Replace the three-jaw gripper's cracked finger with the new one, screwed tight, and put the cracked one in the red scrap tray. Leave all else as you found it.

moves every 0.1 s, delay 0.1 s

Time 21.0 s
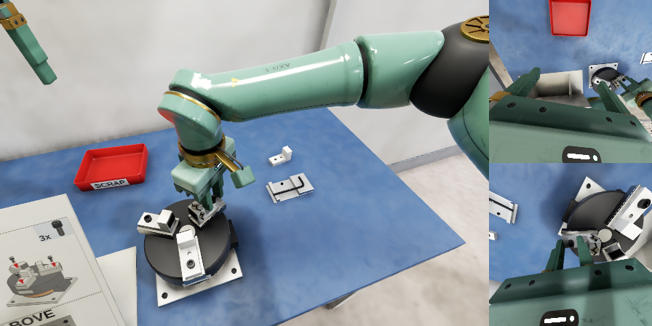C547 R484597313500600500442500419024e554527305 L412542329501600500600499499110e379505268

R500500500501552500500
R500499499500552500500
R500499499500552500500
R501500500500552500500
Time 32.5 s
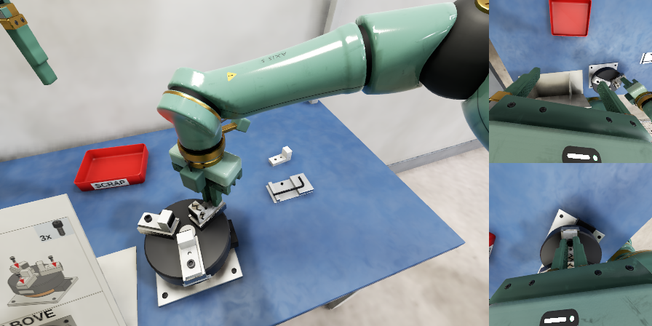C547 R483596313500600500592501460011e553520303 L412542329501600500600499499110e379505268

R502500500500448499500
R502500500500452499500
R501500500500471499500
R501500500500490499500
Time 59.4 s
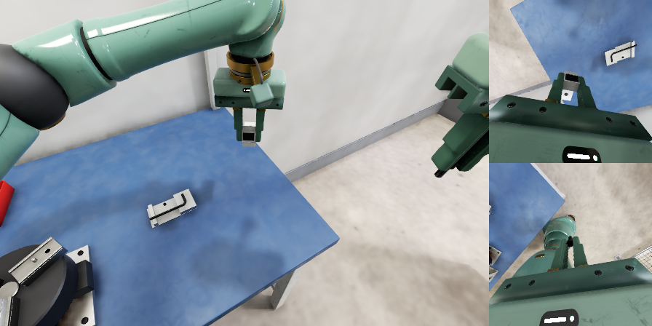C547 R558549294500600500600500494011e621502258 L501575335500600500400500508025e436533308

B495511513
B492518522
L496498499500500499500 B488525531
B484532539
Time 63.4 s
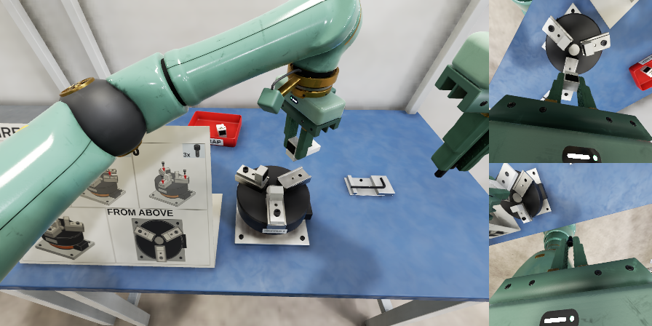C547 R558549294500600500600500494011e621502258 L522576328500600500452500588025e457541306

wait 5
L499499499
hold
hold
hold
L499503500
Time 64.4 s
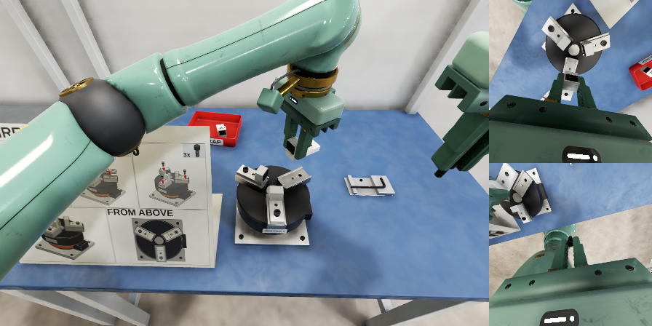C547 R558549294500600500600500494011e621502258 L522576327500600500452500588025e457541306

L499508500
L500516499
L501523499
L500526499
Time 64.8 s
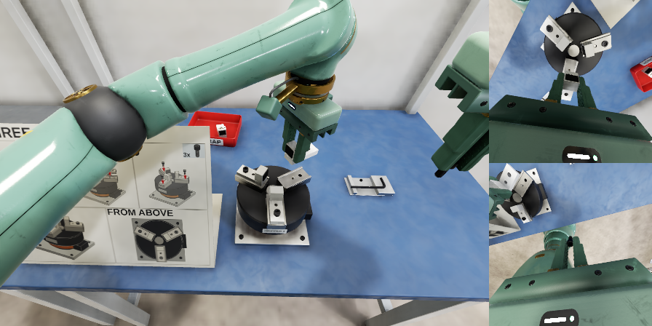C547 R558549294500600500600500494011e621502258 L522580327500600500452500588025e457545306

L500524500
L500517500e500518497
L500510499
L500505499
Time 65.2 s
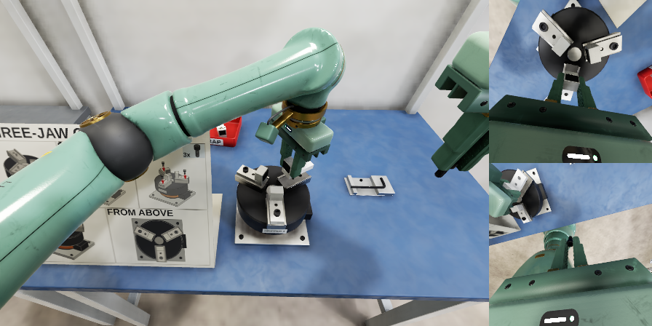C547 R558549294500600500600500494011e621502258 L522590327500600500452500588025e457553305

hold
hold
L500500499
hold
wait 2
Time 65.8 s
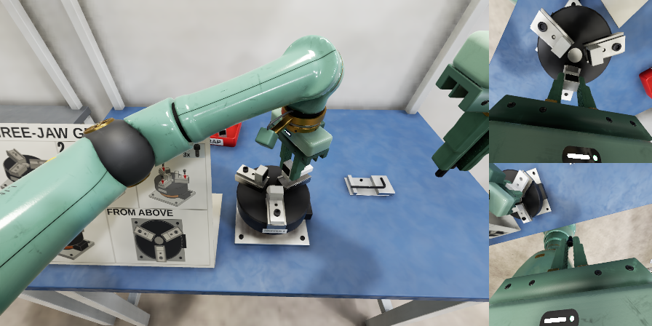C547 R558548294500600500600500494011e621502258 L522592327500600500452500588025e457555304

L499504501
L499508501
L499509500
L499509500
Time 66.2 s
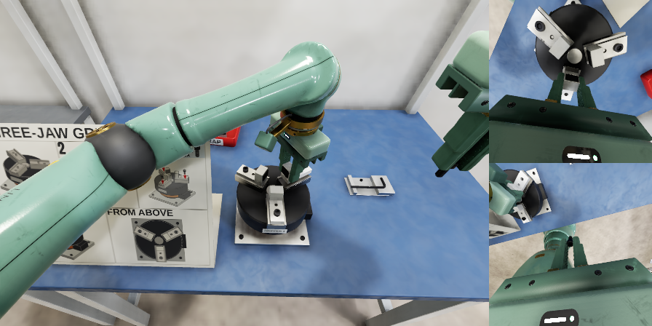C547 R558548294500600500600500494011e621502258 L522595328499600500452500588025e457556304

L499507500
L500505500
hold
L500502500
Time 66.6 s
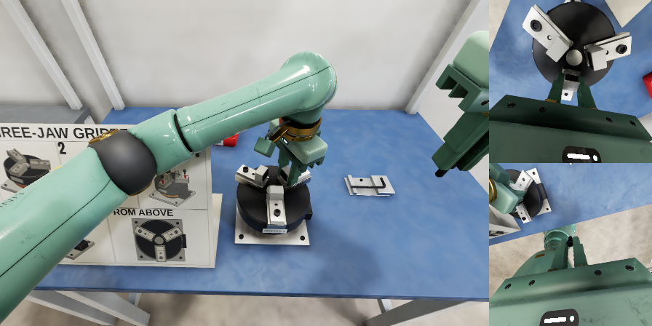C547 R558548294500600500600500494011e621502258 L522597328499600500452500588025e456558304

hold
hold
L500502500500500500514
hold
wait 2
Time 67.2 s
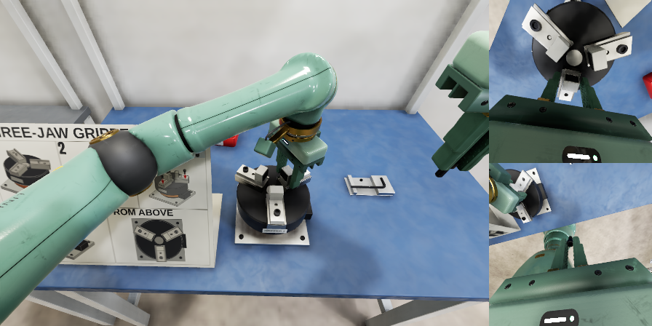C547 R558548294500600500600500494011e621502258 L522598328499600500452500588039e457559303

L500495499
L500489499
L498480498
L497470496
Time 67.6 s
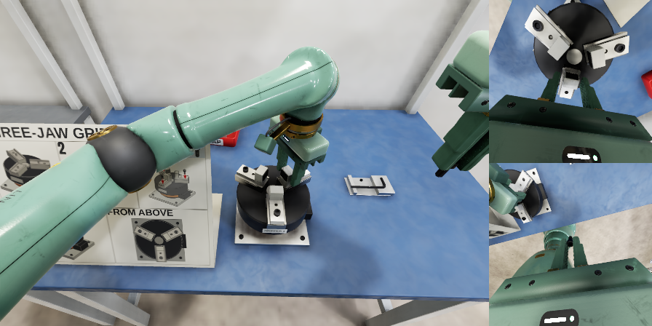C547 R558548294500600500600500494011e621502258 L522595328499600500452500588039e456557304

L491466489
L481471478
R498501502 L472476469
R494505506 L467478463
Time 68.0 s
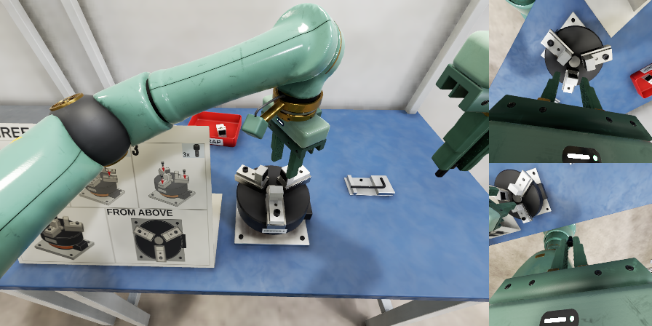C547 R558549294500600500600500494011e621502258 L516581321500600501452499588039e450547307

R489512514 L464478460
R483520524 L464478460
R477526531 L466480462
R473530536 L469482465
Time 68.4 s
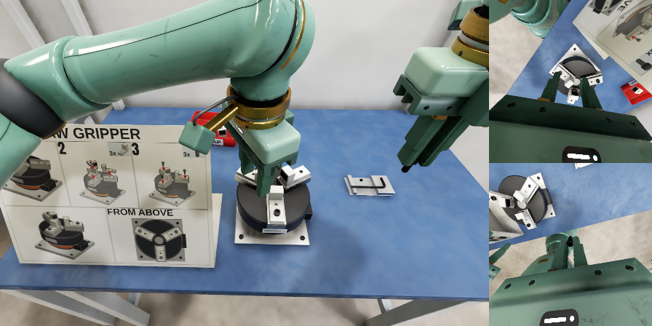C547 R552556302500600499600500494011e617502265 L501571304500600501452499588039e433536308

R472532539 L475486472e479485495
R472532539501501501500 L484490481
R472533539 L491495490
R472533539 L497498496
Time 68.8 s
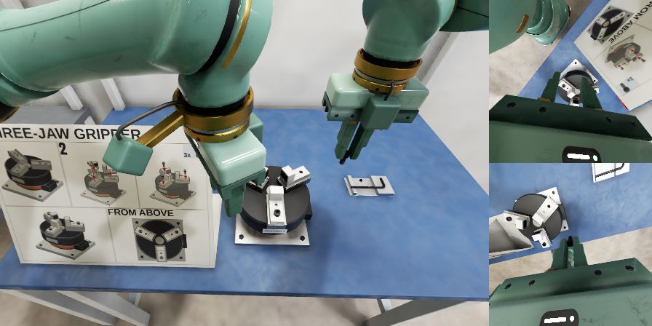C547 R540570319500600499600499493011e604505282 L492566294500600501452500588039e424530306

R477532533
R485531521
R492527511 L500500499500501500500
R497519504
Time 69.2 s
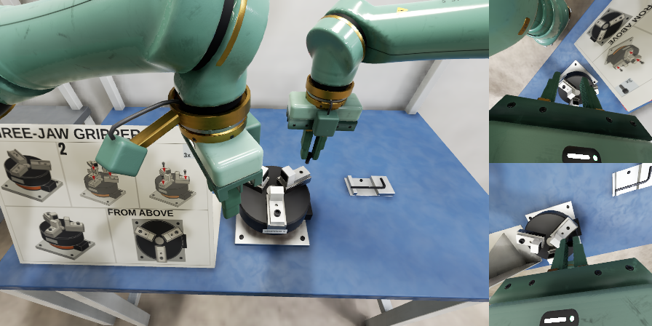C547 R532585331500600499600500494011e593513293 L491566293500600500452500588039e423529306

R499511500
R500505500
R500502500
hold
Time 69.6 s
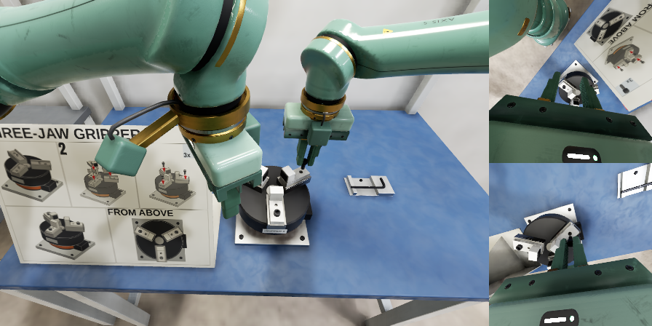C547 R532590332500600500600500494011e592517295 L491566294500600500452500588039e423529306

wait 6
R499499499
hold
R500499499
hold
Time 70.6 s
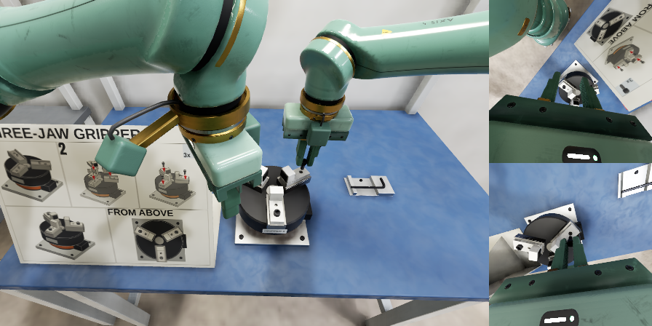C547 R531590332500600500600500494011e592517295 L491566294500600500452500588039e423529306

hold
R500503500
R500507501
R501509501
R501509501
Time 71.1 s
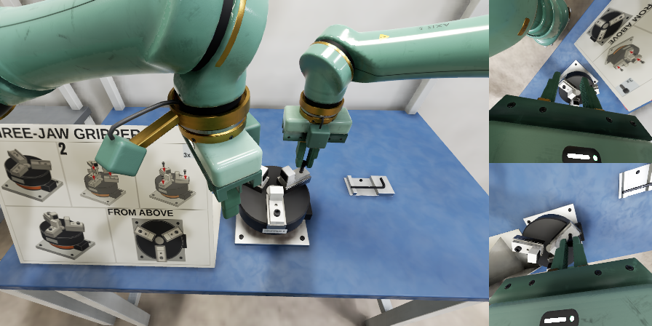C547 R531592332500600500600500494011e591517295 L491566294500600500452500588039e423529306

R501509500
R500508499
R500506500
R500504500
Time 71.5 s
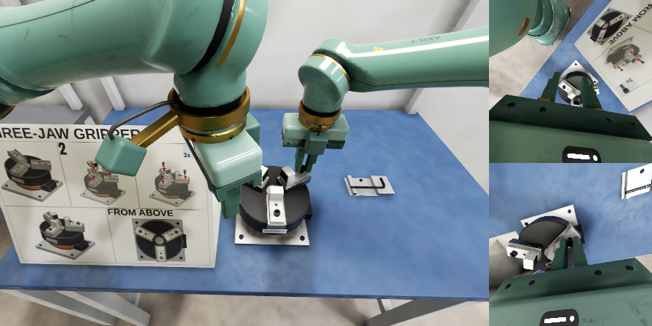C547 R532596332500600500600500494011e591520296 L491566294500600500452500588039e423529306

R500502499
R500501499
hold
hold
R501500499500522500500
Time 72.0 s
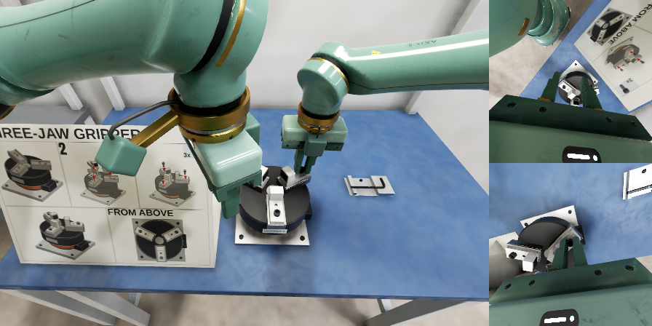C547 R532597332500600500600500494011e591520296 L491566294500600500452500588039e423529306

R501500499500545500500
R501500499500552500500
R501500500500552500500
R501500500500551499500
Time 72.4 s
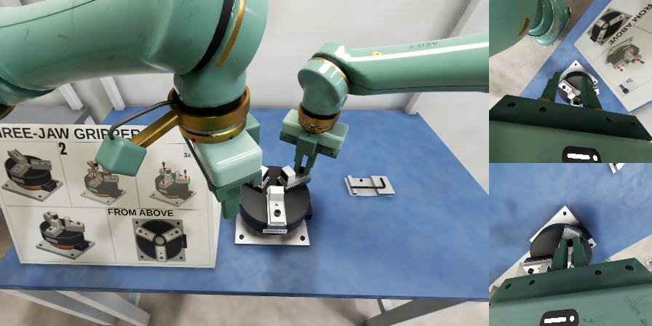C547 R532597332500600500583500444011e592522296 L491566293500600500452500588039e423529306

R501500500500552499500
R501500500500552500500
R501500499500551500500
R501500499500552500500
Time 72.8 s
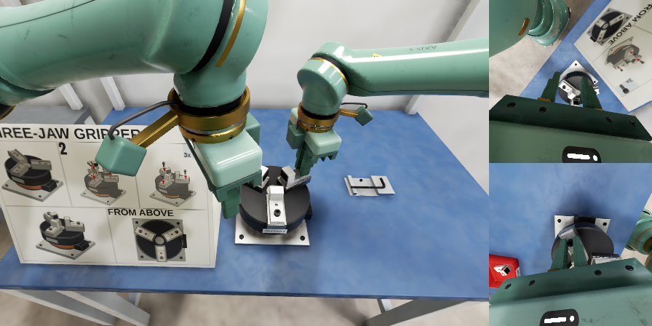C547 R532597332500600500518500402011e593524297 L491566294500600500452500588039e423529306

R501500499500552500500
R501500499500551499500
R501500499500551499500e499502501
R501500499500552500500
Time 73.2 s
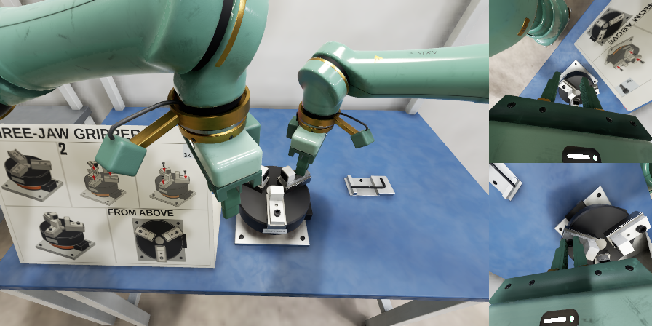C547 R532597332500600500442500419011e594527297 L491566294500600500452500588039e423529306

R501500499500551500500
R501500499500551500500
R501500499500552500500
R501500499500552500500
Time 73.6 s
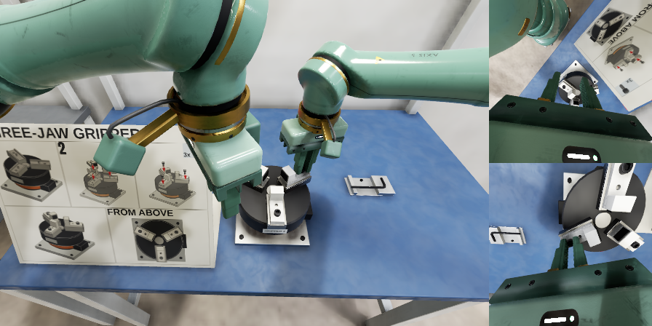C547 R532596332500600500401500485011e594529297 L491566293500600500452500588039e423529306

R501500499500551500500
R500500499500552500500
R500500500499552500500
R500500500499551500500
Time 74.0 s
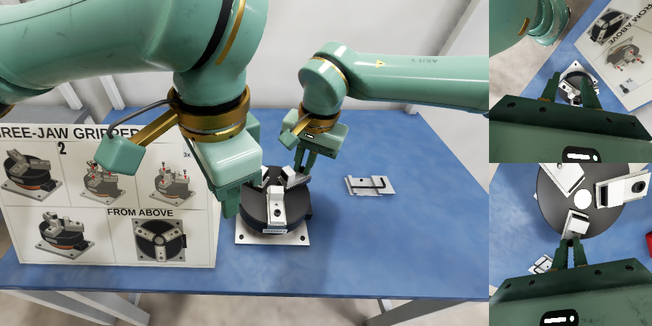C547 R532596332500600500420500560011e595533297 L491566293500600500452500588039e423529306

R500500500500551500500
R500500500500552500500
R500499500500552500500
R500499500500551500500
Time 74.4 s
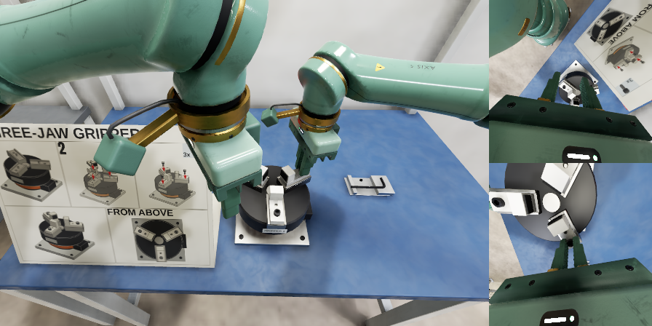C547 R532597332500600500487500599011e595537297 L491566293500600500452500588039e423529306

R500499500500548500500
R500499500500529500500
R500499500500510500500
hold
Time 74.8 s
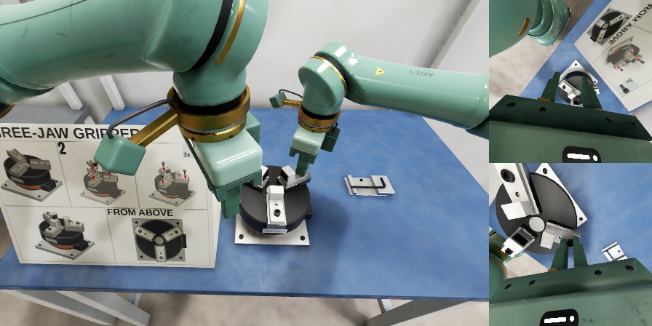C547 R532597332500600500549500587011e595541297 L491566293500600500452500588039e423529306

hold
R500499500500499500514
R500499500500499500513
R500500499500496500500
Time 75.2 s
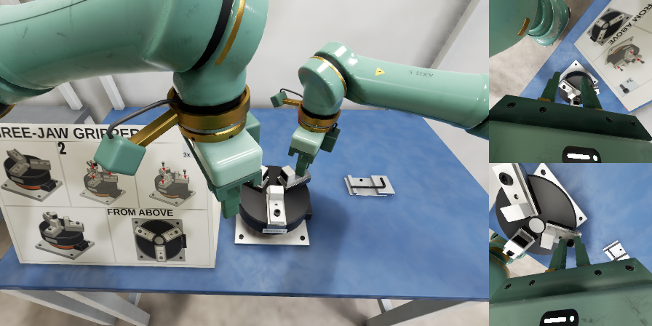C547 R532596332500600500550500586025e595541297 L491566293500600500452500588039e423529306

R500500499500478500500
R500500499500458500500
R500499499500450500500 L500499499
R500499499500448500500
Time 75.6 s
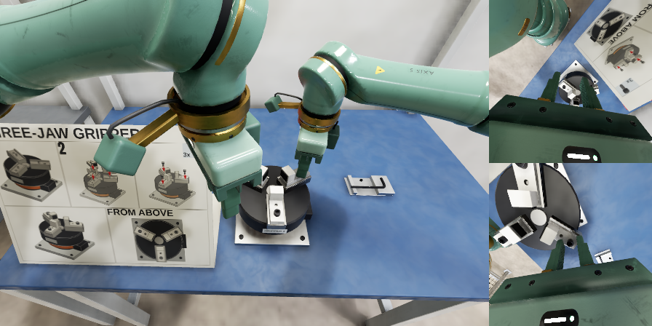C547 R532597332500600500519500598024e595539297 L491566293500600500452500588039e423529306

R500500500500447500500
R500500500500448500500
R500499499500448500500
R500499499500448500500
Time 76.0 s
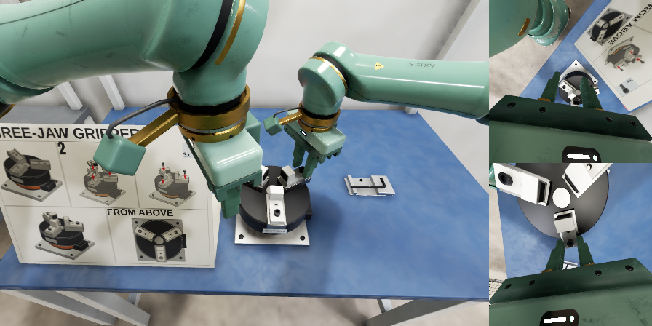C547 R532597332500600500443500582024e595535297 L491566293500600500452500588039e423529306

R500499500500448500500
R500500499500448500500
R500499499500448501500
R500499499500448500500
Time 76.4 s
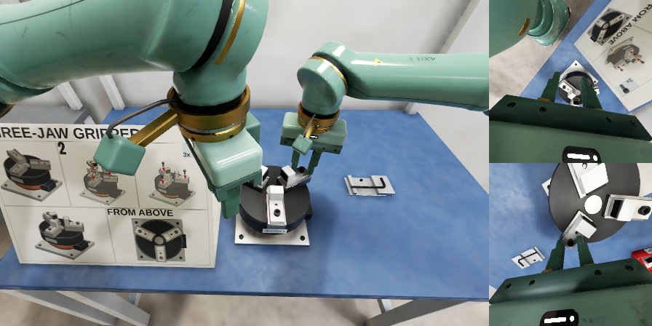C547 R532597332500600500401500515024e594531297 L491566293500600500452500588039e423529306

R500499500500448500500
R500500500500448500500
R500500500500448500500
R500499499500448501500
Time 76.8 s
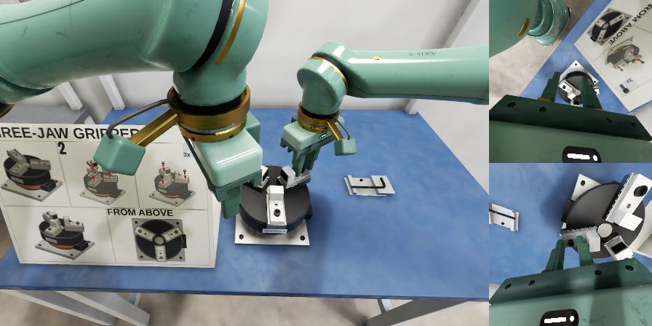C547 R532597332500600500421500439024e593527297 L491566293500600500452500588039e423529306

R500499499500448501500
R500499500500448500500
R500500499500448500500
R500500500500448500500
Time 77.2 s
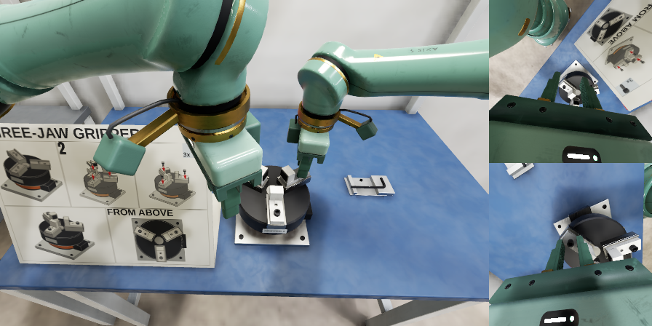C547 R532597332500600500489500401024e593525297 L491566293500600500452500588039e423529306

R500499500500448500500
R500499499500448500500
R500500499500448500500
R500500499500448500500
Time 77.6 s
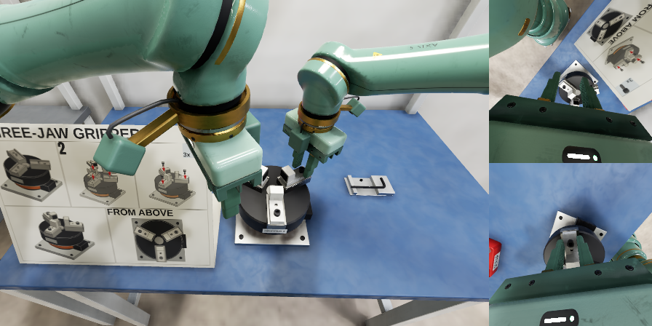C547 R532597332500600500564500423024e592522296 L491566293500600500452500588039e423529306

R500499500500447500500
R500499500500451500500
R500500499499470500500
hold
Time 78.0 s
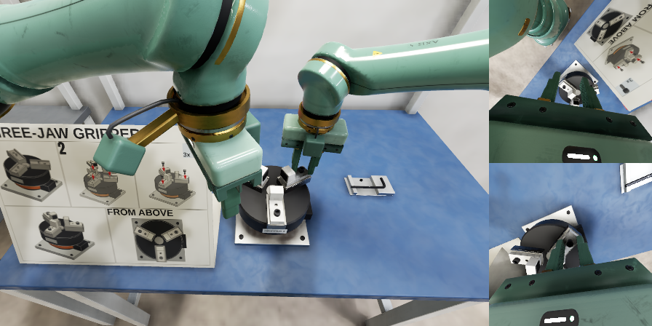C547 R532597332500600500600500491024e592520296 L491566293500600500452500588039e423529306

R500499500500499500500
R500499500501500500476
hold
hold
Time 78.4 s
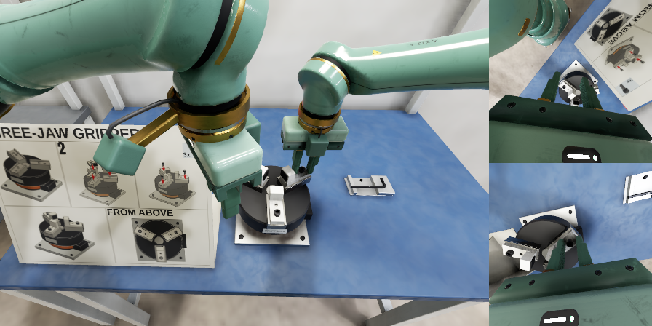C547 R532597332500600500600500500012e591520296 L491566293500600500452500588039e423529306

hold
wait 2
R501499499500523500500
R501500499500545500500
R501500499500552499500
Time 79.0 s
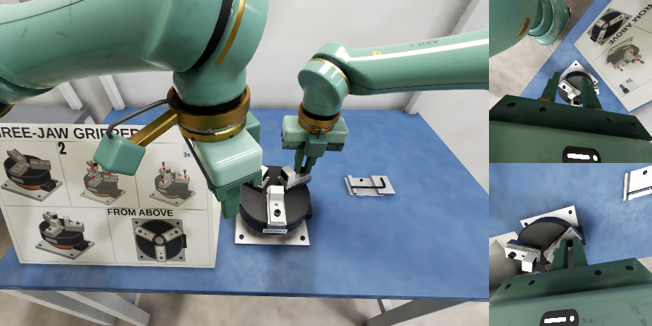C547 R532597332500600501599501486011e592520296 L491566293500600500452500588039e423529306

R501500499499553500500
R501499499500552500500
R501499499500552499500
R501499499500553500500
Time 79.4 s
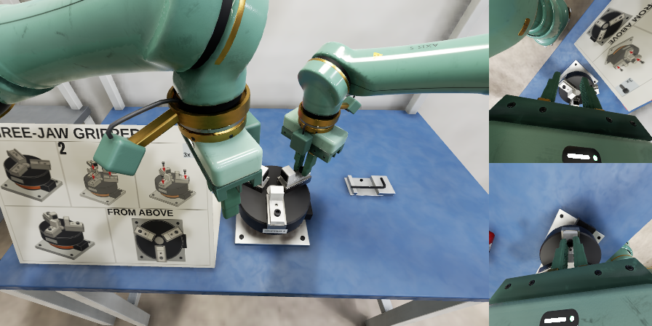C547 R532597332500600500559500419011e592523296 L491566293500600500452500588039e423529306

R501499499500553500500
R501499499500553500500
R501499499500553500500
R501499499500552500500e499503501
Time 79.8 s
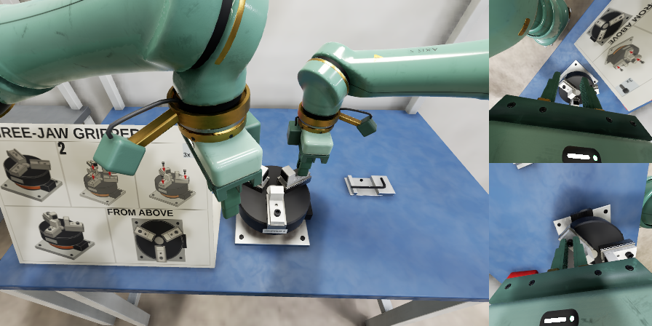C547 R532597332500600500482500402011e593525296 L491566293500600500452500588039e423529306

R501499499500553500500
R501499499500553500500
R501499499499552500500
R501499499499552500500
